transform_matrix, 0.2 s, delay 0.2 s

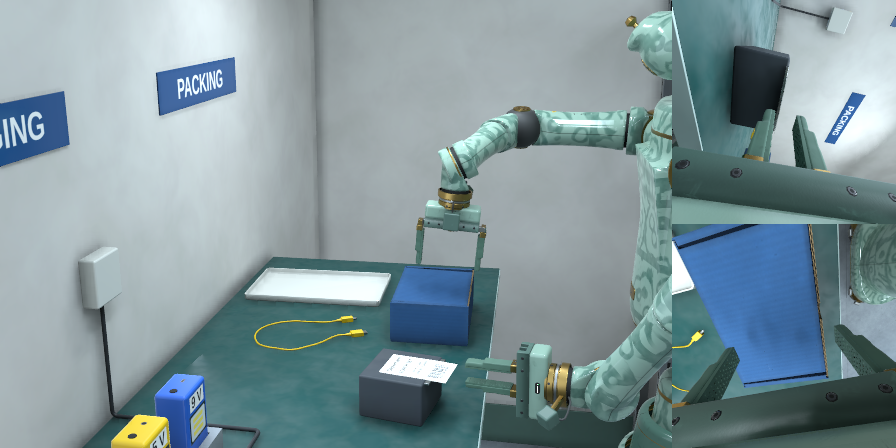R 523 14 144, 8 0 -100, -100 -2 -8, 110. L 444 410 81, 98 -18 -3, 3 -2 100, 22. Base. Camera 379 1656 670, 22 -94 -26, -97 -22 -2
right matrix: 0.020 -0.997 0.080 0.523 -1.000 -0.019 0.005 0.014 -0.003 -0.080 -0.997 0.144; gripper: 0.110
left matrix: 0.177 0.027 0.984 0.444 0.984 -0.017 -0.176 0.410 0.012 0.999 -0.030 0.081; gripper: 0.022
base: 0.000 0.000 0.000

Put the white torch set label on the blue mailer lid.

right matrix: 0.020 -0.997 0.080 0.524 -1.000 -0.019 0.005 0.014 -0.003 -0.080 -0.997 0.144
left matrix: 0.176 0.027 0.984 0.476 0.984 -0.017 -0.176 0.405 0.012 0.999 -0.030 0.077
